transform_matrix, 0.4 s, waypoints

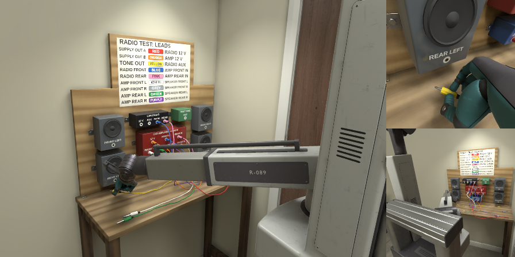R 742 407 880, 25 40 -88, 77 -64 -7, 0, tips 18 37 105, 19 56 102, 7 32 75, -8 28 68, -16 31 58. Base. Camera -273 644 1419, 83 -50 -24, -51 -86 2
matrix: 0.588 0.768 0.253 0.742 0.660 -0.637 0.399 0.407 0.468 -0.068 -0.881 0.880; gripper: 0.000; thumb: 0.018 0.037 0.105; index: 0.019 0.056 0.102; middle: 0.007 0.032 0.075; ring: -0.008 0.028 0.068; little: -0.016 0.031 0.058
base: 0.000 0.000 0.000

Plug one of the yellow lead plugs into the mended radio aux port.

matrix: 0.589 0.768 0.252 0.736 0.659 -0.637 0.400 0.406 0.467 -0.069 -0.881 0.886; thumb: 0.020 0.052 0.094; index: 0.022 0.044 0.094; middle: 0.007 0.031 0.071; ring: -0.008 0.028 0.064; little: -0.016 0.031 0.057
